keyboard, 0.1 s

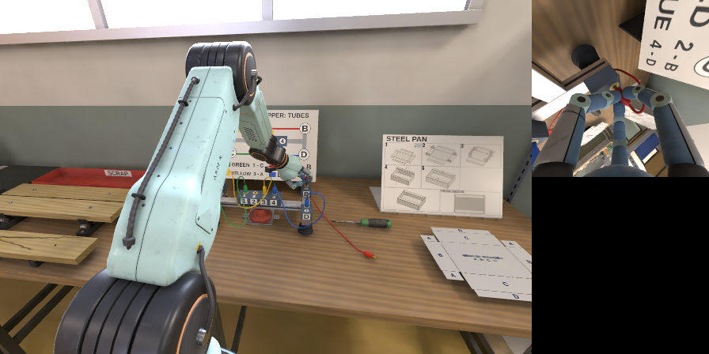R 134 446 802, 60 71 38, 56 -71 43, 6, tips 0 -7 143, 12 5 145, -12 5 145. Base. Camera 578, -1 47 88, 100 3 0

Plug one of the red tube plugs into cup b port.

> s1 i1 x6
